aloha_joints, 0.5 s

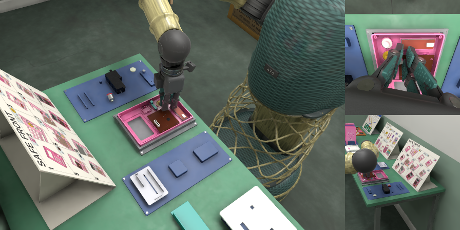R joints 119 42 67 124 -73 -77 -86, 580 -98 43, -1 0 -100, 31 95 0, 10. Torso joints 443. Camera 1017 394 799, -43 -46 -78, -79 60 8
[2.082, 0.734, 1.178, 2.167, -1.269, -1.340, -1.500, 0.09, 0.443]

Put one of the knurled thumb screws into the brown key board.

[2.159, 0.683, 1.072, 2.142, -1.222, -1.254, -0.479, 0.06, 0.442]
